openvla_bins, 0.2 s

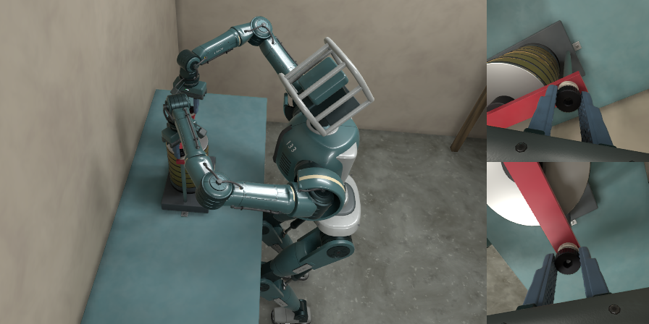R -193 -197 1575, -5 67 74, -96 -24 15, 27. L -208 -33 1425, -6 67 74, -67 52 -52, 26. Base. Camera 1353, 5 -67 -74

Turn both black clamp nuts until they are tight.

128 128 128 127 133 133 1 128 128 128 128 133 133 0 128 128 128
